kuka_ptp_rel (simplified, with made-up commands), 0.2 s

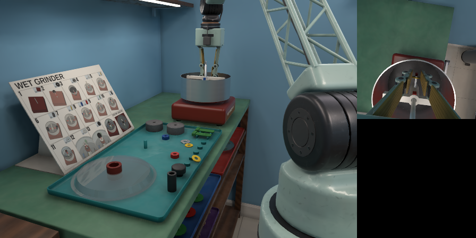R joints 59 39 81 0 59 -150, 485 -750 165, 0 -1 -100, -100 -3 0, 29. Torso joints 22. Base. Camera 114 549 408, 36 -88 -31, -93 -38 0

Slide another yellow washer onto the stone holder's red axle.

PTP_REL {A1 -0.57, A2 -1.09, A3 2.38, A4 0.01, A5 -1.25, A6 0.56}
GRIP(26.3)
